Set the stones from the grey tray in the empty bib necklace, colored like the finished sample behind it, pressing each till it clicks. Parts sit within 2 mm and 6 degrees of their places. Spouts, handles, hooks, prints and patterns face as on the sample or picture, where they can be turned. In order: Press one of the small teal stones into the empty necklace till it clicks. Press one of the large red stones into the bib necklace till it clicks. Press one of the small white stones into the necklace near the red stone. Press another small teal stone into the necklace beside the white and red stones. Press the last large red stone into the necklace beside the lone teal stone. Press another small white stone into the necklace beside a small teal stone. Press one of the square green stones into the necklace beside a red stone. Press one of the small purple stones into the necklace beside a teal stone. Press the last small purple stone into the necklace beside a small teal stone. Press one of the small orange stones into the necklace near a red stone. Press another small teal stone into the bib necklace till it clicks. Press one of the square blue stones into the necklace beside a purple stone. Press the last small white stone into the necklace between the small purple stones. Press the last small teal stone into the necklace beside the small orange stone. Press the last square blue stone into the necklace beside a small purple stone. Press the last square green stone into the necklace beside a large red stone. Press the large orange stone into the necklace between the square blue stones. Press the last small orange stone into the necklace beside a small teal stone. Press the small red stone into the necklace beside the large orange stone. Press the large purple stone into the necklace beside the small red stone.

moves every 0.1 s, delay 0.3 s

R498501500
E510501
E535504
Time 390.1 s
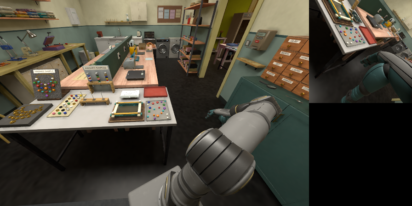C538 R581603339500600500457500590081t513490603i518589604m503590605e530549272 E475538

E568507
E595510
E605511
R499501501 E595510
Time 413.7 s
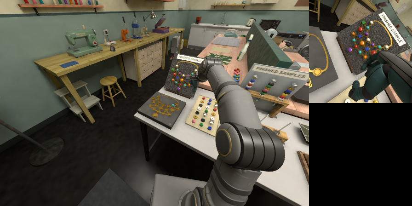C543 R559589379500600499510501599018t514518591i514560591m505537562e550552273 E508542

R501500498 B489436447
B488433444
B487431442
B487429442
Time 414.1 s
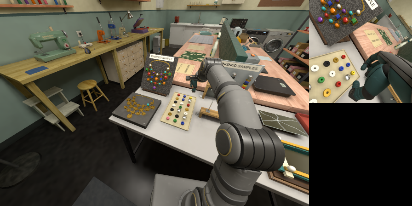C543 R559589379500600499510501599018t514518591i514560591m505537562e550552273 E508542

B488429441
B488429441
B487430441
B487431443
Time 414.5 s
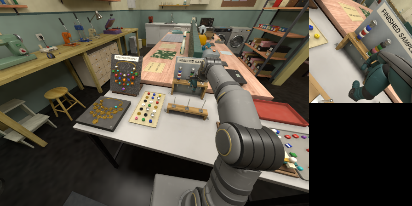C542 R559589380500600499510501599018t514518591i514560591m505537562e550552273 E508542

B488434445
B489438448
B490442451
B491446455
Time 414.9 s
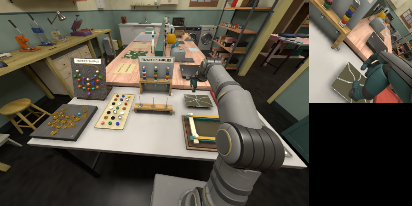C542 R559589380500600499510501599018t514518591i514560591m505537562e545552274 E508542

B492451459
B493456464
B495463469
B496470475
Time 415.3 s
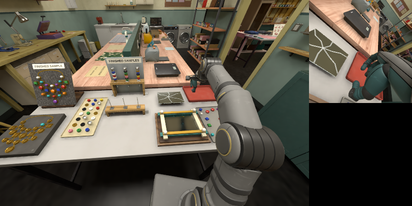C542 R559589380500600499510501599018t514518591i514560591m505537562e549552273 E508542

B497477481
B498484487
B499491493
hold
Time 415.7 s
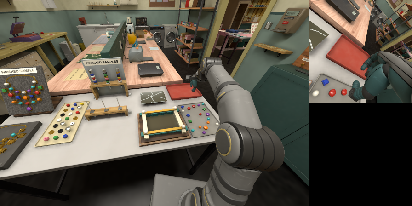C542 R559589380500600499510501600018t514518591i514560591m505537562e549552273 E508542

hold
hold
hold
hold
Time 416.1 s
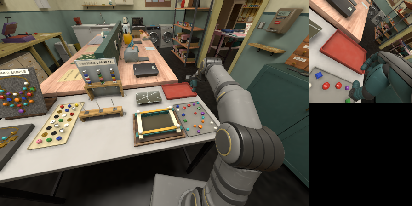C542 R559589380500600499510501599018t514518591i514560591m505537562e550552273 E508542

R499512498
R498525497501501500500
R496540497501502500500
R495548497
R494554497500502500500
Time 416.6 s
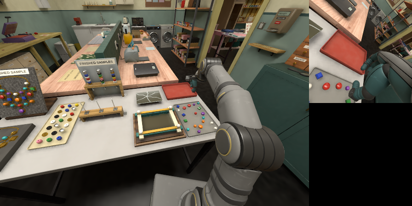C542 R558591380500600499510501599018t514518591i514560591m505537562e549551272 E508542

R495555497
R496548497500502500500
R498539498500502500500
R499527498
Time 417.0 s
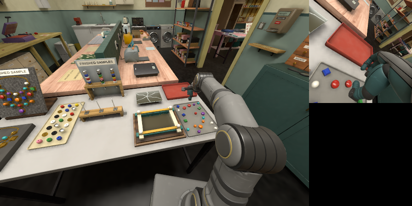C542 R556612379500600500513500599018t514518591i514560591m505537562e549551273 E508542

R500517498500501500500
R500508498500501500500
hold
hold
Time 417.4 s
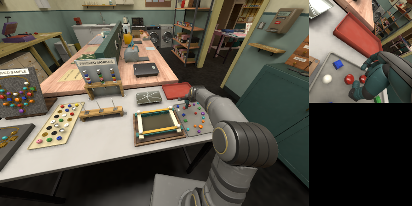C542 R556623379500600500515500599018t514518591i514560591m505537562e549552275 E508542

hold
R500504498
R499509498
R499511498
R499510498t501503500i500498501
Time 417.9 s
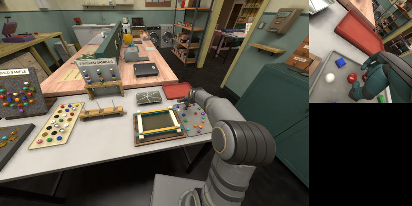C542 R556624379500600500516500599018t514518591i514560591m505537562e549552275 E508542

R500507498t501505500i500496501
R500505498i500495501
Rt500503500i500495500
Rt500502500i501495500
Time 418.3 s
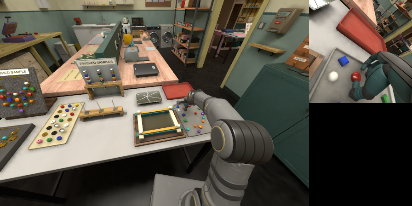C542 R555628379500600500516500599016t514519591i514560591m505537562e548553276 E508542

Rt500497500i501494500
Rt500499499i501498499
Rt500504498i500496497m500500498
R500500499t501509497i501495496m500500497
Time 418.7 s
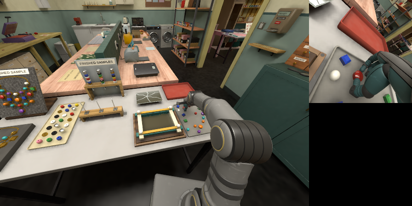C542 R555629379500600500516500599010t514523591i515554592m505537562e548553276 E508542

R500496499t500505498i500497498
R500492499m500500497
R500483498501499500500t500504498i501495498
R499474498501498500500t500506498i501492497m500500497
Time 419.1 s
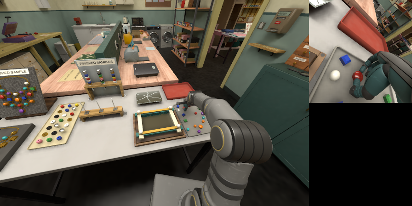C542 R555628379500600500516500599010t515523590i515553591m505537560e548553276 E508542

R496463500500497500500t501507498i502491497
R492456501500497500500t501508497m500500497
R487451502500497501500t501509496i502490496
R484450503500497501500
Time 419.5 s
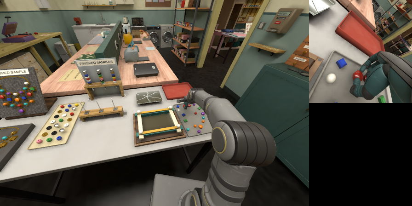C542 R555621379500600500514500599009t515523591i515554592m505537557e548552274 E508542

R484452504500497500500m500501498
R485457503500497500500
R487465502500497500500
R490473501
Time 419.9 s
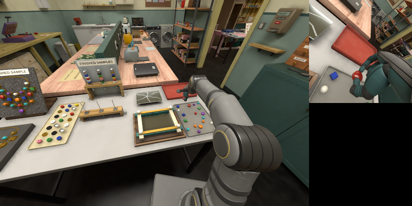C542 R550602381499600500510500600009t515523591i516553592m505537554e548551273 E508542

R495484500500498500500
hold
hold
hold
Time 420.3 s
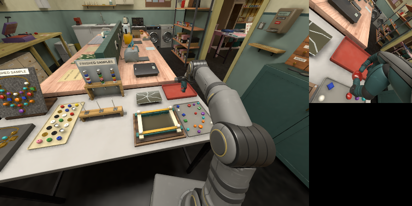C542 R545589382500600500507500600010t515523591i516553592m505538553e547552275 E508542

hold
B500504503
B501510509
B502518515
B503526521
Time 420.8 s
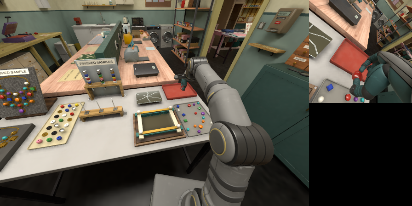C542 R545589382500600500506500600010t515523591i516553592m505538553e546552275 E508542

B503533527
B504540533
B504546538
B504551543
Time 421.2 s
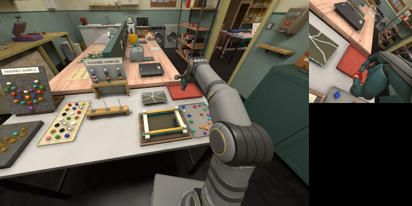C542 R545589382500600500506500600010t515523591i516553592m505538553e547552275 E508542

B504556548
B505561551
B505565554
B505568557
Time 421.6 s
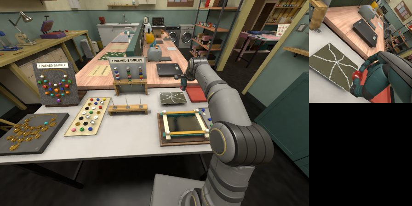C542 R545589382500600500506500600010t515523591i516553592m505538553e543552276 E508542

B505570559
B505572560
B505573560
B505572560
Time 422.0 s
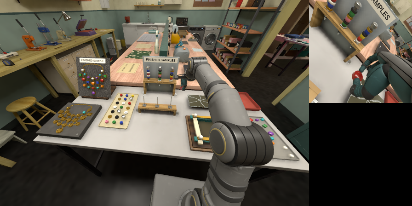C543 R545589382500600500506500600010t515523591i516553592m505538553e542552276 E508542

B505571559
B504569558
B504567556
B504563553
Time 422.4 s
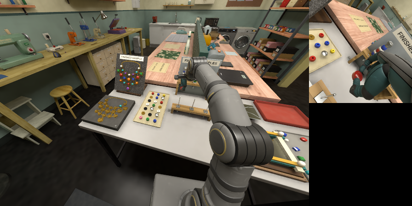C543 R545589382500600500506500600010t515523591i516553592m505538553e543552275 E508542

B505559549
B505554545
B504549541
B503543536
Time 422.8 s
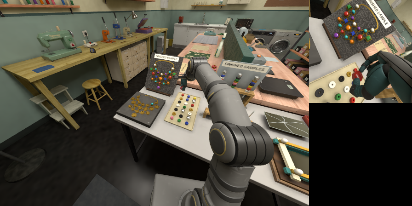C543 R545589382500600500506500600010t515523591i516553592m505538553e547552275 E508542

B503536530
B503529524
B503522519
B502515513
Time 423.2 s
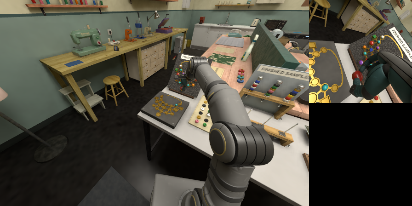C542 R545588382500600500506500600010t515523591i516553592m505538553e546552275 E508542

hold
hold
hold
hold
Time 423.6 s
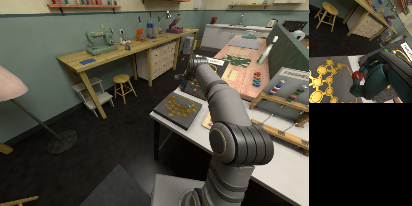C543 R545589382500600500506500600010t515523591i516553592m505538553e548552275 E508542

hold
hold
R496510500500499500500
R490520502500498500500
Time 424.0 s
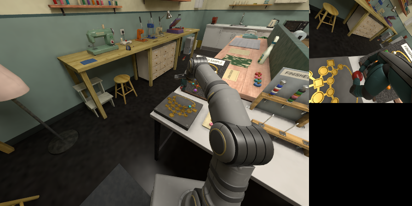C542 R545589382500600500506500600010t515523591i516553592m505538553e547552275 E508542

R482531505500497500500
R477537507500497500500t502509496i501491496
R475542508500497500500
R476543508500497500500
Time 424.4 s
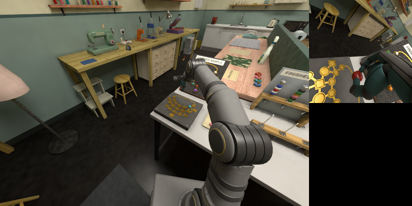C542 R543593383500600500504500600010t515523591i516553592m505538553e547553276 E508542

R481539506501496500500
R487532503501496500500
R494522501
R497515499500498500500
